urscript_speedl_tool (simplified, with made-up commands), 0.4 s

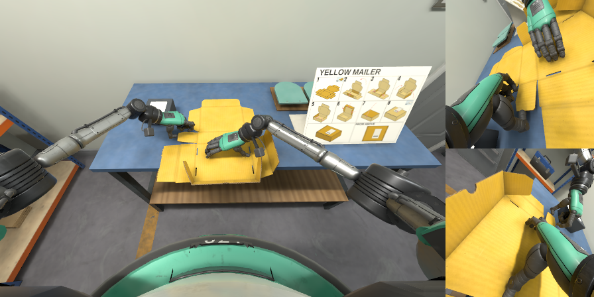R 21 567 356, -3 100 1, -100 -3 -1, 96, tips 15 -37 105, 21 130 107, 4 131 108, -12 131 105, -31 125 84. L -174 544 459, 12 99 6, -90 13 -41, 29, tips 15 -16 107, 16 -77 107, 6 -44 74, -10 -40 66, -22 -39 60. Base. Head -1 52. Camera 564, 0 82 58, 100 0 0

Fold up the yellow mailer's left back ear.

right: speedl(in_tool([0.000, 0.000, 0.000, 0.00, 0.00, 0.00]), a=5)
right: rq_move(0)
right: set_thumb([0.000, 0.000, 0.000])
right: set_index([0.000, 0.000, 0.000])
right: set_middle([0.000, 0.000, 0.000])
right: set_ring([0.000, 0.000, 0.000])
right: set_little([0.000, 0.000, 0.000])
left: speedl(in_tool([0.015, -0.051, -0.065, 0.03, 0.00, 0.00]), a=5)
left: rq_move(184)
left: set_thumb([0.002, -0.004, 0.000])
left: set_index([0.000, 0.000, 0.000])
left: set_middle([0.000, 0.000, 0.000])
left: set_ring([0.000, 0.000, 0.000])
left: set_little([0.000, 0.000, 0.000])
set_base([0.000, 0.000, 0.000])
set_head([0.00, 0.00])
